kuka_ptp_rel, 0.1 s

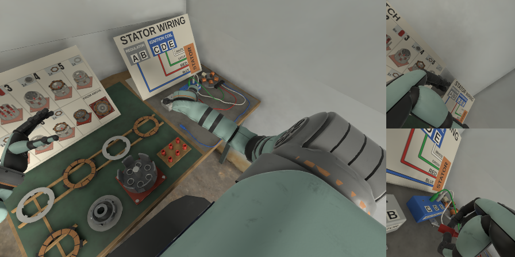R joints 14 28 -11 97 7 -101 108, 485 -420 64, 20 -26 -94, 45 -83 33, 2, tips 15 28 90, 16 48 92, 5 38 53. L joints 35 51 -49 111 55 6 99, 470 44 286, -4 -98 17, -99 6 10, 81, tips 13 10 103, 18 -89 104, 3 -89 105. Torso joints 297. Base. Camera 85 -48 633, 40 -39 -83, -65 -76 5

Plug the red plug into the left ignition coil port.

R: PTP_REL {A1 1.72, A2 2.31, A3 -2.74, A4 -1.22, A5 0.35, A6 0.56, A7 -4.01}
R: GRIP(0.0)
R: SET_index({index_x 0.0, index_y 1.0, index_z 0.0})
L: PTP_REL {A1 -0.03, A2 0.01, A3 0.14, A4 0.10, A5 0.07, A6 -0.15, A7 0.02}
